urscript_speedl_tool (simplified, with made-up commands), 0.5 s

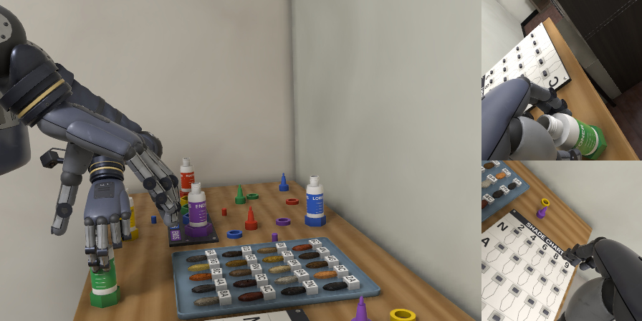R -147 158 540, 0 100 0, 97 0 26, 96, tips 15 -12 123, 21 106 124, 4 106 125, -13 107 122, -28 104 102. L -256 315 831, 0 100 0, -17 0 99, 37, tips 15 -17 125, 24 -69 126, 6 -69 126, -10 -40 66, -21 -39 60. Base. Camera 395, -1 18 98, 100 5 0

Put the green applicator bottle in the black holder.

right: speedl(in_tool([0.000, 0.000, 0.000, 0.00, 0.00, 0.00]), a=5)
right: rq_move(0)
right: set_thumb([0.000, 0.000, 0.000])
right: set_index([0.000, 0.000, 0.000])
right: set_middle([0.000, 0.000, 0.000])
right: set_ring([0.000, 0.000, 0.000])
right: set_little([0.000, 0.000, 0.000])
left: speedl(in_tool([-0.017, 0.005, -0.030, 0.00, 0.00, -0.12]), a=5)
left: rq_move(203)
left: set_thumb([0.005, -0.037, -0.008])
left: set_index([-0.002, 0.007, -0.005])
left: set_middle([-0.002, 0.019, -0.007])
left: set_ring([0.000, -0.001, -0.009])
left: set_little([0.002, 0.002, -0.005])
set_base([0.000, 0.000, 0.000])
